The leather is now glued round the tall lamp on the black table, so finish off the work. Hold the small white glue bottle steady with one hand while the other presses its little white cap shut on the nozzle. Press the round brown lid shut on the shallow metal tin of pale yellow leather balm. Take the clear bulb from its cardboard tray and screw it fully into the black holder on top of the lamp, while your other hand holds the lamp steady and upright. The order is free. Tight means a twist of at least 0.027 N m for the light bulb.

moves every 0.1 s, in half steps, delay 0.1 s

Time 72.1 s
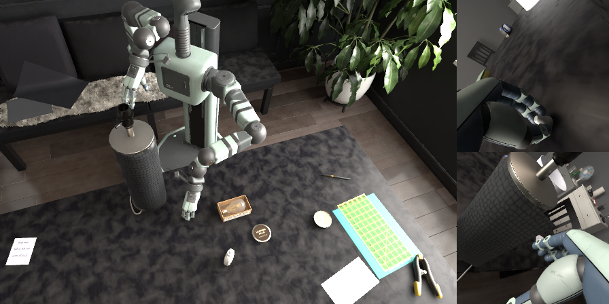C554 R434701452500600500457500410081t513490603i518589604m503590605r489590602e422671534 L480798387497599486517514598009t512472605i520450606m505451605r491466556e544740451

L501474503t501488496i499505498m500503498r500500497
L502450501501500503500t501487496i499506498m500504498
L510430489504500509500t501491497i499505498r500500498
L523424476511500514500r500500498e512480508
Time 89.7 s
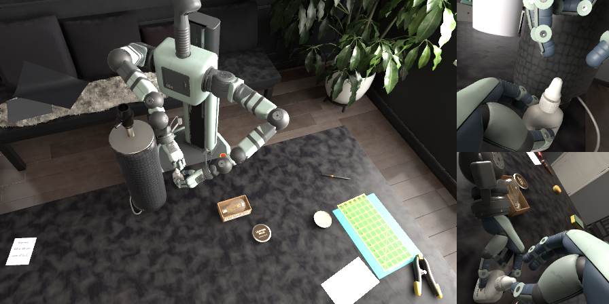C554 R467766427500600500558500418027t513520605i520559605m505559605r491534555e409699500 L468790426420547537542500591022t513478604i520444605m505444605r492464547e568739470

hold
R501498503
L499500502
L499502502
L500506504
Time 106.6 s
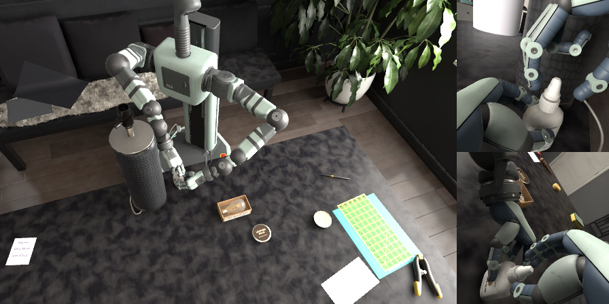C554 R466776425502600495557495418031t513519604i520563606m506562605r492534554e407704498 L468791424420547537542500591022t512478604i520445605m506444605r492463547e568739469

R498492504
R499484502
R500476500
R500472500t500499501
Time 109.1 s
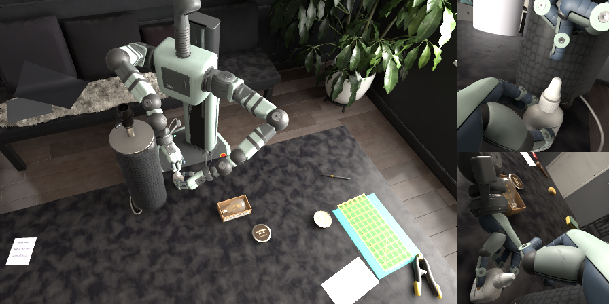C554 R466767425502600495557495418000t530551572i514547607m504539573r491536572e408699500 L468791424420547537542500591022t513478604i520445605m506444605r492463547e568739469

Rt492491499i500497499m500498494
Rt496498498m500500496r500500497
R499500502497500496500t498498498i500496499
R499500502494500490500
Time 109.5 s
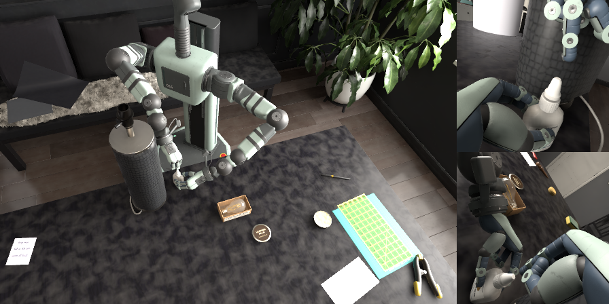C554 R466767425503600495557494418000t518538568i514541605m505537563r492534556e407699500 L468791424420547537542500591022t513478604i520445605m506444605r492463547e568739469

R497502501489500483500
R495504502484500478500
R496504503484500478500
R496504503486500479500
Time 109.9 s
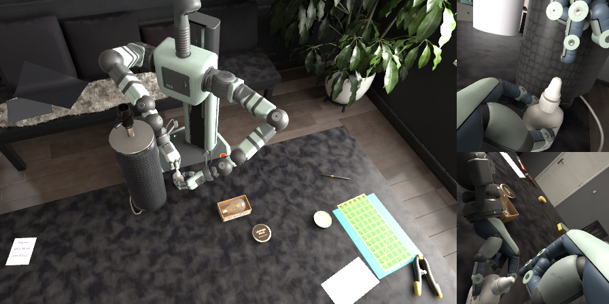C554 R466768425516598485555479419000t518537567i514540605m505537563r492534556e398702500 L468791424420547537542500591022t513478604i520445605m506444605r492463547e568739469

R499506502487500482500
R497508501489500486500
hold
R498502504497500496500
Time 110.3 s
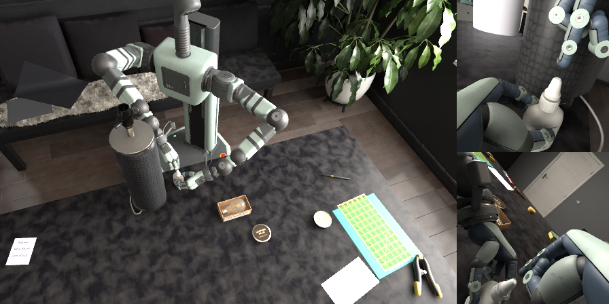C554 R466770424526594478552468421000t518537567i514540605m505537563r492534556e393706500 L468791424420547537542500591022t513478604i520445605m506444605r492463547e568740469

hold
hold
hold
R497504501
R494512499
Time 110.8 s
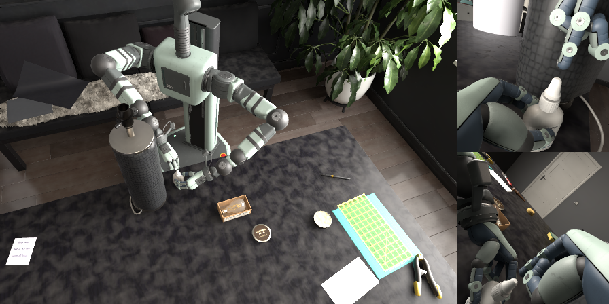C554 R466770425526594478552467421000t518537567i514540605m505537563r492534556e392707500 L468791424420547537542500591022t513478604i520445605m506444605r492463547e568740469

R496514500
R497510501
R499510502
R499512502
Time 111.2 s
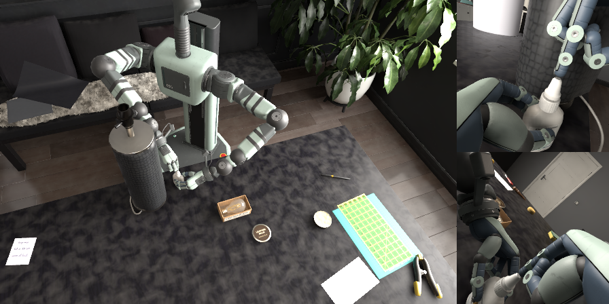C554 R466773424526594478552467421000t518537567i514540605m505537563r492534556e392708499 L468791424420547537542500591022t513478604i520445605m506444605r492463547e568740469

R499512502
R498514504
R498516504e498514495
Re498514495
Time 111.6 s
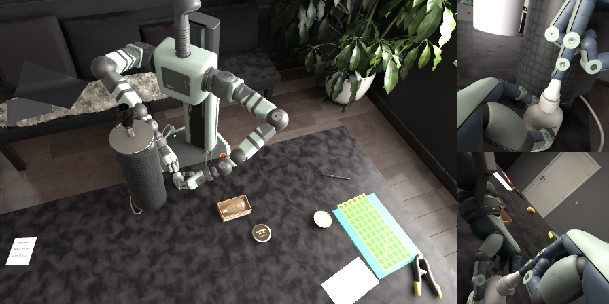C554 R466774424527594477552466422000t518537567i514540605m505537563r492534556e392709498 L468791425420547537542500591022t513478604i520444605m506444605r492463547e568739469

hold
hold
R498518504
R498522504i500501500
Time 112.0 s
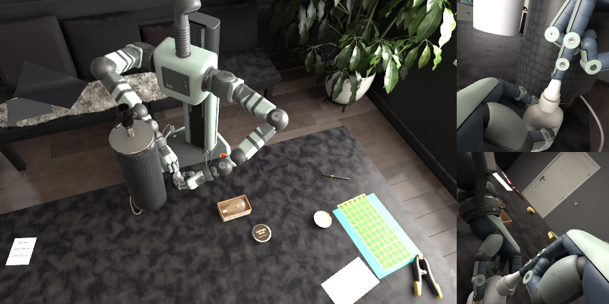C554 R466774424527593477552466422000t518537567i514540605m505537563r492534556e391710498 L468791425420547537542500591022t513478604i520444605m506444605r492463547e568740469

R497526505
R499530506
hold
R497530505
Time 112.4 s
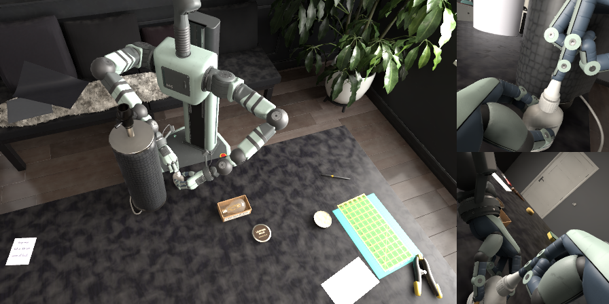C554 R466774424528593476552465422000t518537567i515539604m505537563r492534556e391710498 L468791425420547537542500591022t513478604i520444605m506444605r492463547e568740469

hold
R497530505
hold
R497534505i499503501
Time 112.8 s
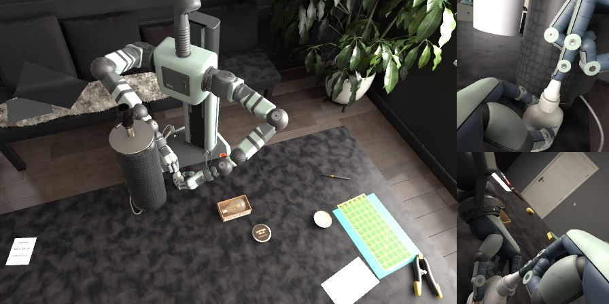C554 R466774424528593476552465422000t518537567i515539604m505537563r492534556e391710498 L468791425420547537542500591022t513478604i520444605m506444605r492463547e568740469

R497540505
R498544508
R498546508
hold
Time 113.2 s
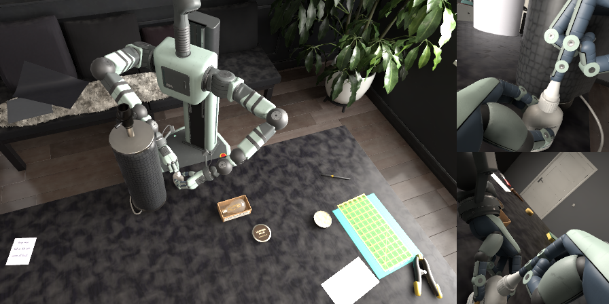C554 R466774424528593475551464422000t518537567i514540605m505537563r492534556e391711498 L468791425420547537542500591022t513478604i519444605m506443605r492463547e567740469

hold
R499524506
R498500508 L499498502
R499466511504500505500
R496434521500500504500 L499496502
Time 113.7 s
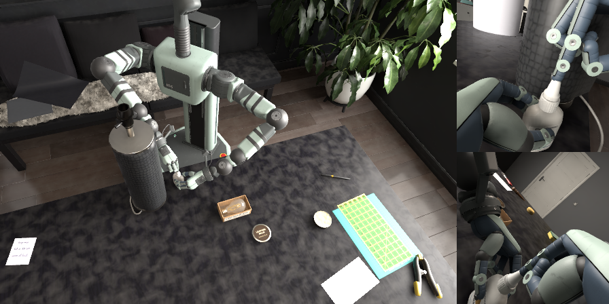C554 R465773425526594478552467421000t518537567i514542605m505537563r492534556e392708499 L468791425420547537542499591022t513478604i520444605m506444605r492463547e568740469

R493414544494498508500i500499500
R488418563492498512500e484434548 L501492503
R484428575491498513500e479438554 L501474503
R481436580491498513500 L502456496500496500500
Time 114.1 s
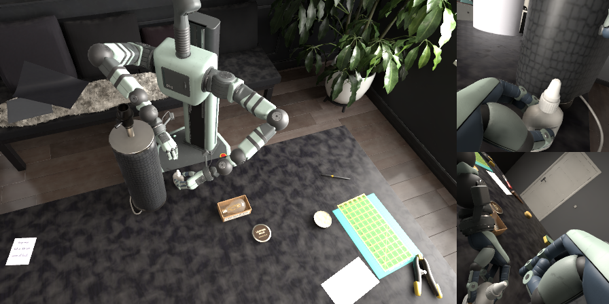C554 R464757434521594474555467423000t518537567i514541605m505537563r492534556e388694510 L468790425420547537542499591022t512478604i520444605m506444605r492463547e568739470

R476440582493498510500 L515446479500486500500
R469442578496500507500 L530444459497478501500
R459442571502500501500 L543456443497470501500
R451442565505500494500 L548472432499464502500
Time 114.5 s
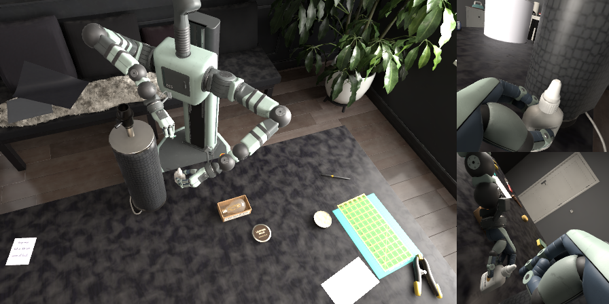C554 R458745450515594470558467425000t518537567i514541605m505537563r492534556e381684525 L472779418416547528532500595022t512478604i519444605m506444605r492463547e572738475

R446448549508502488500 L550484429500462500500
R449456534510502485500 L551490427498464499500t503486497
R460470520511502488500 L553494426498464499500
R471480512509500491500 L556496425497462501500
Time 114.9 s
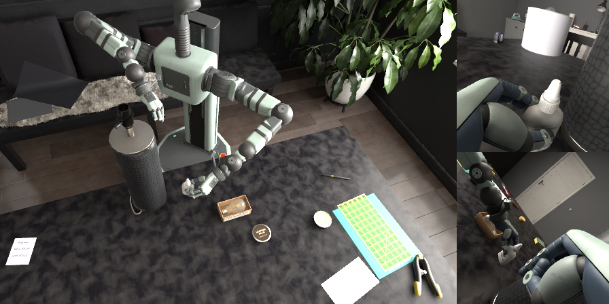C554 R448734459523594475554467423000t518537567i514541605m505537563r492534556e371685537 L483777402412547504505501600022t513478604i519445605m506444605r492463547e573739476

R484490505505500494500 L557498424497462501500
L555500423498464499500
L554502422499464497500
L554502422498462499500
